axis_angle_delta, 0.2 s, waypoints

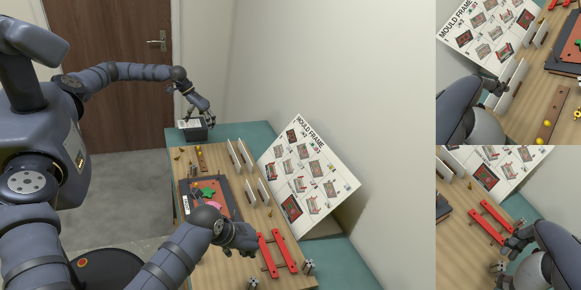R 517 -305 185, 0 0 -100, 98 19 0, 24, tips 15 27 124, 24 66 125, 6 67 125, -10 40 66, -21 40 59. L 534 306 185, 1 -4 -100, -81 58 -3, 96, tips 15 12 123, 24 -105 124, 6 -106 125, -10 -40 66, -21 -39 60. Base. Camera 328 -667 847, 23 75 -62, 97 -24 7

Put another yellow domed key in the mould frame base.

right position: -0.1 0.1 0.1; gripper: 2.5; thumb: 0.0 -0.1 0.0; index: 0.0 0.0 0.0; middle: 0.0 0.0 0.0; ring: 0.0 0.0 0.0; little: -0.1 0.0 0.0
left position: 0.5 -2.2 -1.4; rotation: 0.22 -0.28 -0.93 3.9; thumb: 0.0 0.0 0.0; index: -0.1 0.0 0.0; middle: 0.0 0.0 0.0; ring: 0.0 0.0 0.0; little: 0.0 0.0 0.0
